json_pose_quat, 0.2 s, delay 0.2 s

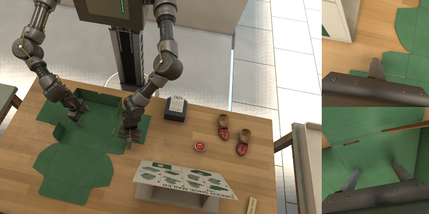R 555 -91 16, 1 14 -99, -100 7 0, 90. L 685 208 38, 44 -2 -90, -5 -100 0, 0. Base. Camera 1002 375 1144, -47 -3 -88, -16 99 5
{"right": {"position": [0.555, -0.091, 0.016], "rotation": [0.051, -0.682, 0.728, 0.047], "gripper": 0.090}, "left": {"position": [0.685, 0.208, 0.038], "rotation": [0.005, 0.974, -0.026, 0.226], "gripper": 0.000}, "base": [0.000, 0.000, 0.000]}

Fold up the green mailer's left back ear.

{"right": {"position": [0.555, -0.092, 0.005], "rotation": [0.053, -0.684, 0.726, 0.047]}, "left": {"position": [0.686, 0.207, 0.032], "rotation": [0.005, 0.974, -0.026, 0.225]}}
